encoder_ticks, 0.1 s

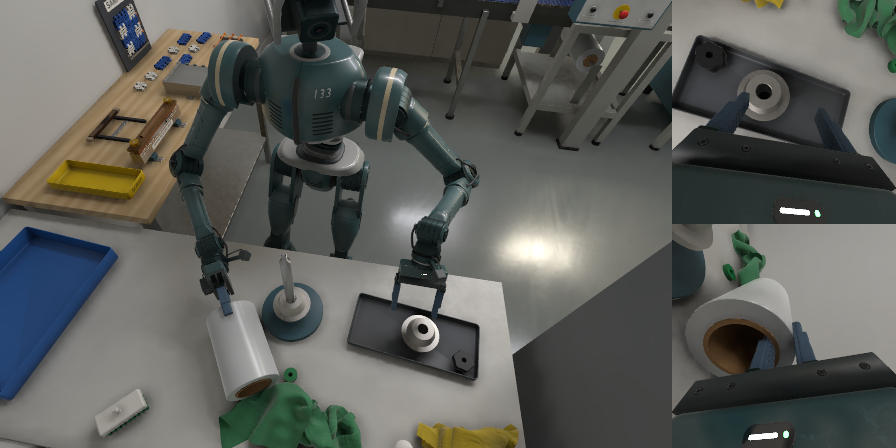R joints 29 28 -53 84 -133 -6 -98, 586 -37 113, 76 65 -1, 1 1 100, 24. L joints -10 49 9 120 -141 73 25, 440 402 107, 59 5 -81, 11 -99 2, 92. Torso joints 429. Base. Camera 855 284 938, -59 -14 -80, -27 96 3
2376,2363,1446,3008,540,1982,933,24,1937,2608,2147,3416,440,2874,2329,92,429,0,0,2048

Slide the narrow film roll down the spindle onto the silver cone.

2362,2345,1505,3042,533,2085,913,0,1935,2608,2148,3416,440,2873,2329,92,429,0,0,2048
